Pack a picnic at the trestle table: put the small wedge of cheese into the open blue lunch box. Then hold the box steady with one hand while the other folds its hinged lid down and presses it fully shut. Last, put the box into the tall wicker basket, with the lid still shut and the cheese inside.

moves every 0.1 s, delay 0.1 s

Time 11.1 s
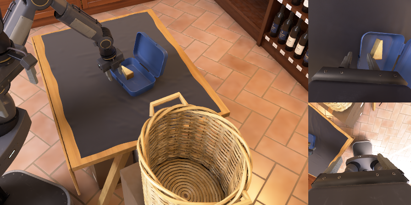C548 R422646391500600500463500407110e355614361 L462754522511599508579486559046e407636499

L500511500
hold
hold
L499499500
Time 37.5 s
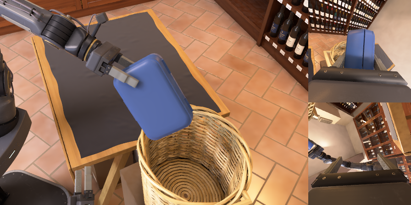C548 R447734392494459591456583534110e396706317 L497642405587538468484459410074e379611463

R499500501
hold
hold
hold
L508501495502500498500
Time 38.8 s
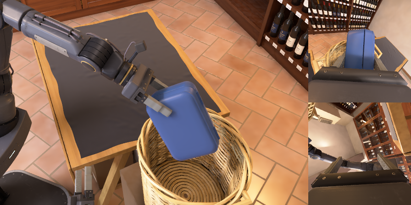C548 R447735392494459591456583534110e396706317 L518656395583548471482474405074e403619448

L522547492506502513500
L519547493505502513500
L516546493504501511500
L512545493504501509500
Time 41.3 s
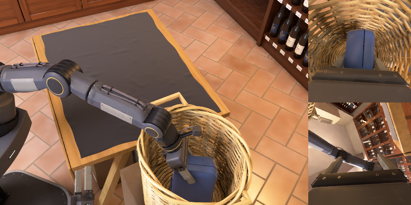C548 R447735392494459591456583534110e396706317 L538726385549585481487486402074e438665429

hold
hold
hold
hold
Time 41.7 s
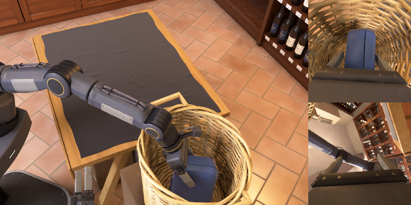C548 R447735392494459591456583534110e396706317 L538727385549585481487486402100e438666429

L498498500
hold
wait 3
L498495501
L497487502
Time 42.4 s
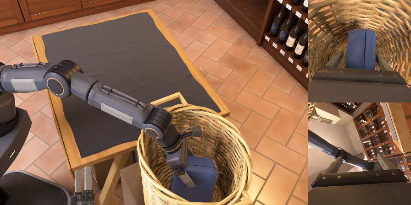C548 R447735392494459591456583534110e396706317 L538727385549585481487486402100e438665429

L495476504
L494466506
L491460507
L489457507
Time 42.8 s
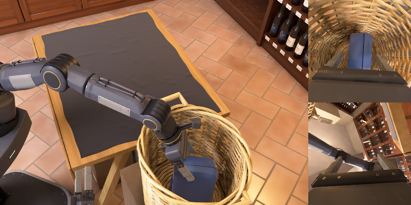C548 R447735392494459591456583534110e396706317 L536716386549585481487486402100e436660430

L487455506
L485453506500500499500
L482453506
L481453505500500499500
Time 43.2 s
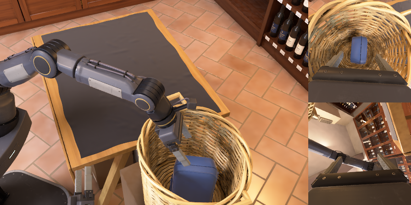C548 R447735392494459591456583534110e396706317 L532701388550585481487485402100e432649434

L481454505500500499500e483477504
L481453505499500498500e482477504
L482457505
L486467504
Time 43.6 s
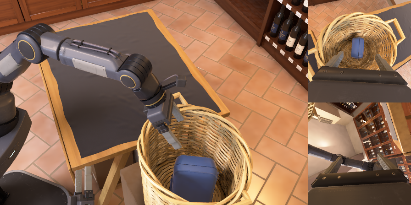C548 R447735392494459591456583534110e396706317 L524679391552583480487485402100e424638437

L491479502
L496490501
L498498501
hold
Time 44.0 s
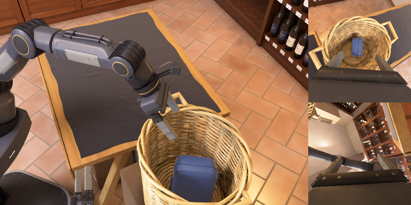C548 R447735392494459591456583534110e396706317 L521672391552583480487485402100e421635438

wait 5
L498499501
hold
hold
hold
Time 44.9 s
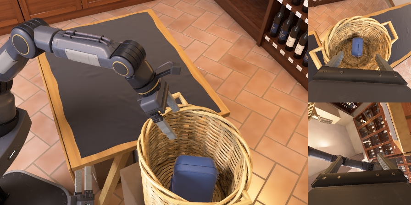C548 R447735392494459591456583534110e396706317 L521672392552583480487485402100e421635438

hold
hold
hold
hold
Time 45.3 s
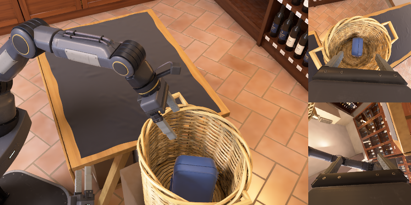C548 R447735392494459591456583534110e396706317 L521672392552583480487485402100e421635438

hold
hold
hold
hold
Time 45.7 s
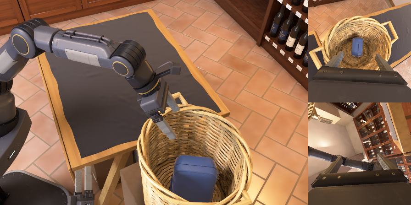C548 R447735392494459591456583534110e396706317 L521672392552583480487485402100e421635438

done
